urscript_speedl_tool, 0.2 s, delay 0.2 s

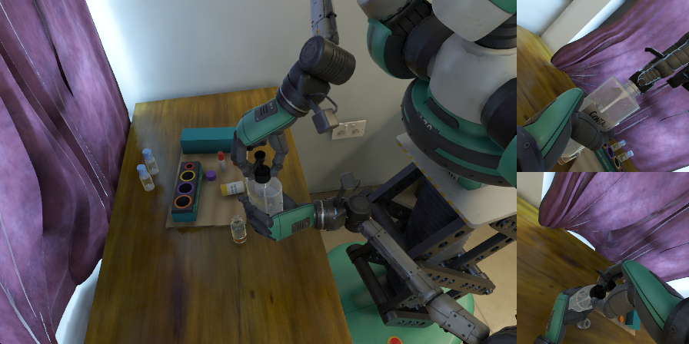R -22 451 446, -1 100 2, -100 -1 -5, 22, tips 21 26 125, 24 64 126, 5 61 124, -10 43 56, -22 41 51. L -55 558 468, -80 -2 61, 61 1 80, 13, tips 18 -21 123, 19 -56 127, 4 -42 123, -12 -45 121, -27 -56 109. Base. Camera 1508, -4 72 70, 100 6 0

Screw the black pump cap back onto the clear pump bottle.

speedl(in_tool([0.000, 0.000, 0.000, 0.00, 0.00, 0.00]), a=5) # right
rq_move(237) # right
set_thumb([-0.007, 0.000, 0.000]) # right
set_index([0.000, 0.000, 0.000]) # right
set_middle([0.000, 0.000, 0.000]) # right
set_ring([0.000, 0.000, 0.000]) # right
set_little([0.000, 0.000, 0.000]) # right
speedl(in_tool([0.000, 0.000, 0.000, 0.00, 0.00, 0.00]), a=5) # left
rq_move(255) # left
set_thumb([0.000, 0.000, 0.000]) # left
set_index([0.000, 0.000, 0.000]) # left
set_middle([0.000, 0.000, 0.000]) # left
set_ring([0.000, 0.000, 0.000]) # left
set_little([0.000, 0.000, 0.000]) # left
set_base([0.000, 0.000, 0.00])
